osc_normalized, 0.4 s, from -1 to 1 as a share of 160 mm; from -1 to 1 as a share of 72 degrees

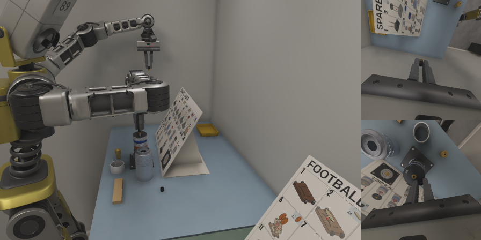R 394 19 1016, 0 0 -100, -55 83 0, 13. L 549 262 1233, 0 0 -100, -94 33 0, 10. Base. Camera 87 -863 1397, 47 81 -35, 87 -50 1

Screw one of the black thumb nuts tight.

[0.000, 0.000, 0.000, 0.000, 0.000, -0.707, 0.99, 0.000, 0.000, 0.000, 0.000, 0.000, 0.000, 1.00, 0.000, 0.000, 0.000]
